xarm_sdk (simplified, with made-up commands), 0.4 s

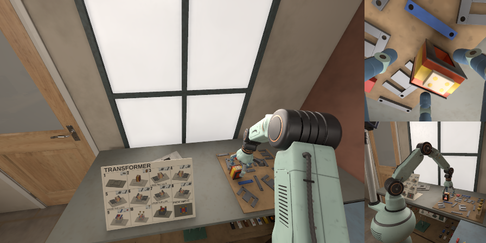R 492 -224 81, -1 0 -100, -9 100 1, 84, tips 0 -50 147, 43 25 146, -43 25 146. Base. Camera 57 199 734, 84 -11 -53, -13 -99 0
arm.set_servo_cartesian([492.4, -224.4, 81.4, 179.7, -0.3, -174.8])
arm.set_gripper_position(500)
arm.move_thumb(0.0, -50.0, 146.6)
arm.move_index(42.9, 24.9, 146.3)
arm.move_middle(-42.9, 25.0, 146.3)
base.move(0.0, 0.0, 0.0)

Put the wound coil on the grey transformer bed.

arm.set_servo_cartesian([492.1, -224.5, 65.8, 179.7, -0.3, -174.8])
arm.set_gripper_position(502)
arm.move_thumb(0.0, -49.9, 146.6)
arm.move_index(43.3, 24.8, 146.4)
arm.move_middle(-43.3, 24.8, 146.4)
base.move(0.0, 0.1, 0.0)
